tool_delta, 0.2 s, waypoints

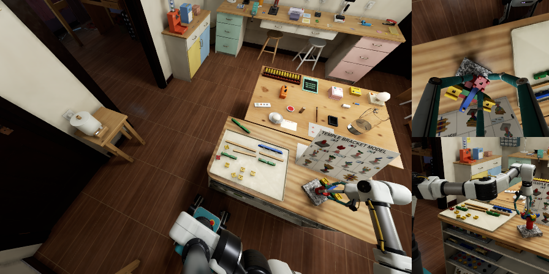R 693 863 102, -6 99 12, -40 -13 91, 42, tips 0 -27 199, 24 14 200, -24 13 199. Base. Camera 1006, -1 88 48, 100 1 0

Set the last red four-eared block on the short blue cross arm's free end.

R500501487504500500501t500500500i500500500m500500500 B500500500
